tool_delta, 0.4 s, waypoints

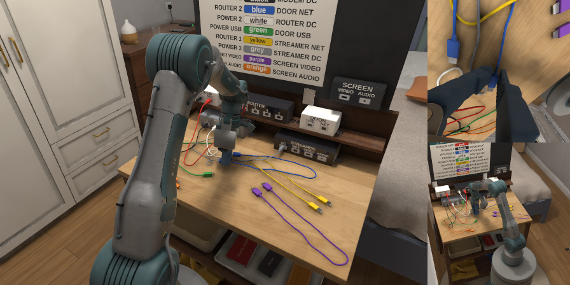R 14 611 781, -12 97 -23, -18 -25 -95, 14. Base. Camera 645, -3 56 83, 100 5 0

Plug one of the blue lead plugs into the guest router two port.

R514486461504486551494 B500500500
